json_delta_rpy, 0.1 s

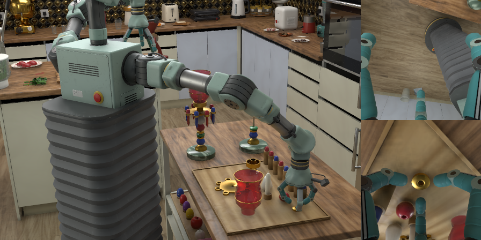R 143 -742 26, 0 0 -100, -83 56 0, 45, tips 0 -31 133, 25 15 132, -27 15 133. L 431 136 449, 0 0 -100, 0 -100 0, 142, tips 0 82 147, 71 -41 147, -71 -41 147. Base. Camera -1265 -1237 883, 77 53 -34, 55 -83 -4

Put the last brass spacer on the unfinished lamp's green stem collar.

{"right": {"position": {"x": 0.0, "y": 0.0, "z": -1.0}, "grip": 0.29, "thumb": {"thumb_x": 0.0, "thumb_y": 1.2, "thumb_z": 0.0}, "index": {"index_x": -2.2, "index_y": -1.7, "index_z": 0.9}, "middle": {"middle_x": 2.4, "middle_y": -0.8, "middle_z": 0.1}}}
